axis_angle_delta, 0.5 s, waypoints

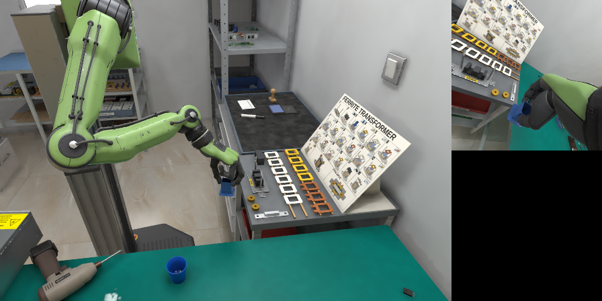R 330 -348 988, 0 -12 -99, 90 -44 5, 26, tips 15 26 124, 24 68 125, 7 68 125, -10 38 62. Base. Camera 159 -985 1519, 21 81 -54, 97 -26 -1

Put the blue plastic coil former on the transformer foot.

position: 13.0 10.3 0.1; rotation: 0.28 0.11 0.96 13.4; gripper: 1.2; thumb: 0.1 1.1 -0.3; index: -0.1 -0.7 -0.2; middle: 0.0 -0.6 -0.2; ring: 0.0 0.0 0.0
base: 0.0 0.0 0.0
